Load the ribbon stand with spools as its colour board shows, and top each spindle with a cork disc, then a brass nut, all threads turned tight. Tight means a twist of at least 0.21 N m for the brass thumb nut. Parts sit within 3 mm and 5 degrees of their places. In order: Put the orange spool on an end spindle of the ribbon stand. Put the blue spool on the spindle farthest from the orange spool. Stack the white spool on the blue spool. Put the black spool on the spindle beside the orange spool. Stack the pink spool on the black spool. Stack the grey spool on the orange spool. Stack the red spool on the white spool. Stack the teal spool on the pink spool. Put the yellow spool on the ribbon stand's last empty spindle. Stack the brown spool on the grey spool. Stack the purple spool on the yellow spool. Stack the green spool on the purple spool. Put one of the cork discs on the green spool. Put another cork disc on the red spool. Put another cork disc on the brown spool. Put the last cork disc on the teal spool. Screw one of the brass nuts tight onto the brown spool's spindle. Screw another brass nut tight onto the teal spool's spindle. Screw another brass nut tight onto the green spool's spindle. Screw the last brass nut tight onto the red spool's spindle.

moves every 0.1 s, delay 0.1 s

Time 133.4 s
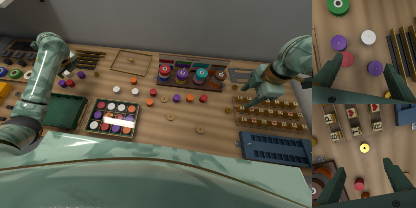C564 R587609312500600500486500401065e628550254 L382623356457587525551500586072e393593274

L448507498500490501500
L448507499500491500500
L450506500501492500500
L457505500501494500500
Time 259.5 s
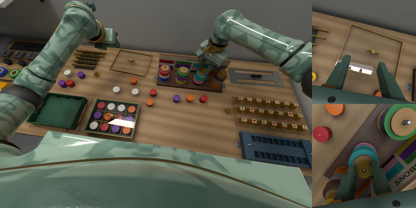C564 R554617353500600500440500580026e594555293 L446600375508582557599500485047e397581294

R500499500500550499500
R500500500500548499490
R500500500499531500490
R500499500499511500490
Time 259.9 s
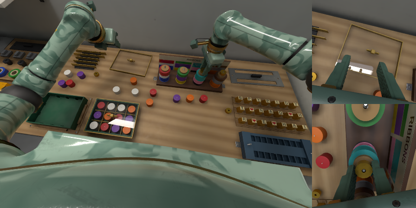C564 R554617354500600500498500600027e594553294 L446600375508582557599500485047e397581294

hold
hold
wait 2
R500499500500500500516
hold
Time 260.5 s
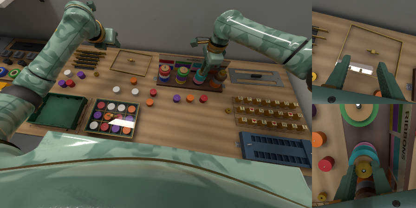C564 R555617354500600500499500600027e594553294 L446600375508582557599500485047e397581294

hold
hold
R500494499
R500485499
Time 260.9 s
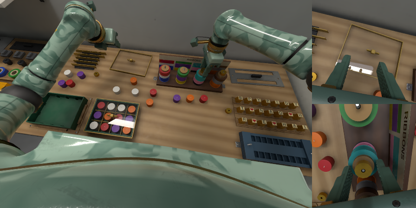C564 R555616354500600500499500600043e594552294 L446600375508582557599500485047e397581294

R504481494500492500500
R512485484500479500500
R517494477500466500500
R519504474500457500500
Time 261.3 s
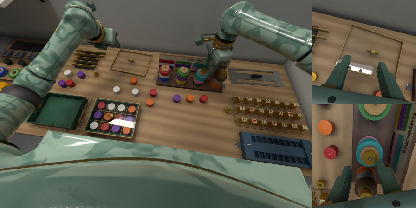C564 R559610348500600500471500596043e602550290 L446600375508582557599500485047e397581294

R518510475500452501500
R517511477500452501500
R516511479500451500500
R515510480500451500500
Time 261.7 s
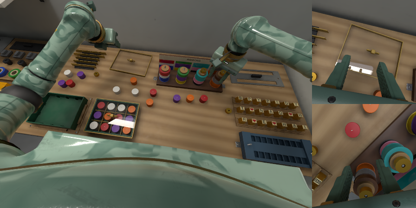C564 R565614339500600500420500559043e609554283 L446600375508582557599500485047e397581294

R514509480500451500500
R514509480500451500500
R515510480500451500500
R515510480500451500500
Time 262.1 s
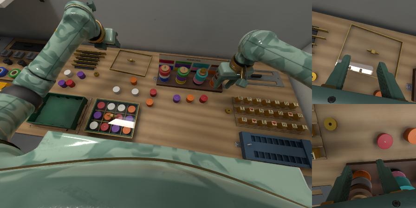C564 R572619330500600500401500489043e615558274 L446600375508582557599500485047e397581294

R515510480500451501500
R515510478500451501500
R517511477501452500500
R518512475501453500500
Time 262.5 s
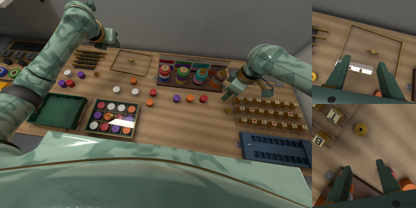C564 R579624320500600500440500420043e622560262 L446600375508582557599500485047e397581294

R517511476500459500500
R515509480500470500500
R510506487500481500500
R504502494500492500500
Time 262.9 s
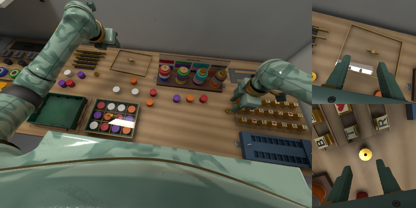C564 R586628312500600500484500401043e626560253 L446600375508582557599500485047e397581294

hold
R500500500
hold
R500504499
R500511499
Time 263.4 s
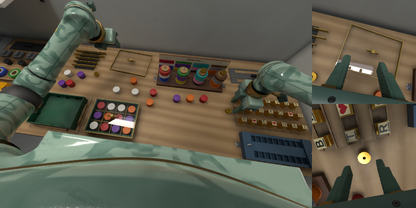C564 R586628311500600500485500401043e626560253 L446600375508582557599500485047e397581294

R500517500
R500521500
R500519499
R500513500
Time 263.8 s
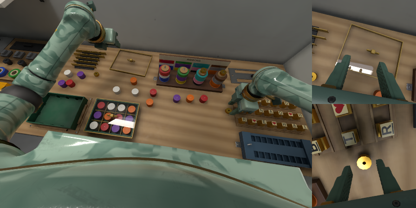C564 R586635311500600500485500401043e625563253 L446600375508582557599500485047e397581294

R500509500
R500509500
R500507499
hold
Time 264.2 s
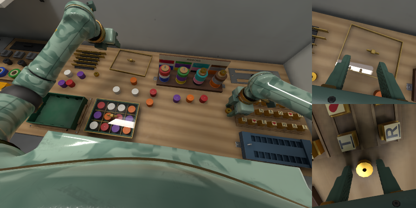C564 R586641311500600500485500401043e624565253 L446600375508582557599500485047e397581294

R500500500
hold
hold
R500499500500500500479
hold
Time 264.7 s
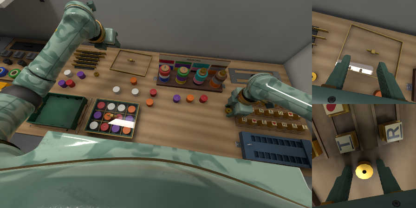C564 R586641311500600500485500401027e623566253 L446600375508582557599500485047e397581294

hold
hold
R500495499
R500487499500500500490
R495477504500496500500
